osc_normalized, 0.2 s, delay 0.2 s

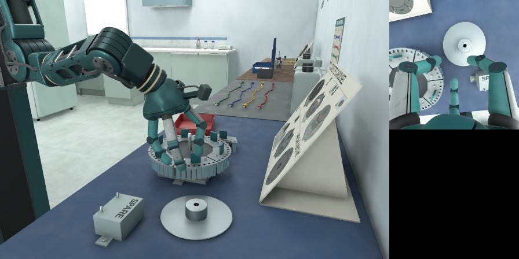R 532 31 108, 28 3 -96, -51 -85 -17, 60, tips 0 -38 152, 33 19 153, -33 19 153. Camera 797 -429 350, -43 84 -33, 89 45 0

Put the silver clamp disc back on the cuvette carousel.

[0.084, -0.054, -0.089, -0.003, 0.165, -0.038, 0.19, 0.000, 0.000, 0.000, 0.000, 0.000, 0.000, 0.000, 0.000, 0.000]
